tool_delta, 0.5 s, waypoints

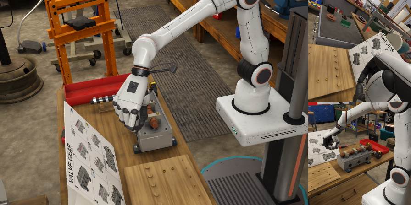R -96 787 1000, 1 100 2, -45 2 -89, 0, tips 24 54 155, 26 79 157, 9 61 98, -14 59 88, -31 57 80. Base. Camera 958, -3 56 83, 100 5 0

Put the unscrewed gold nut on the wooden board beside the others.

R585515570498500535501t500502499i501497499m500500499r500499501l500500500 B500500500
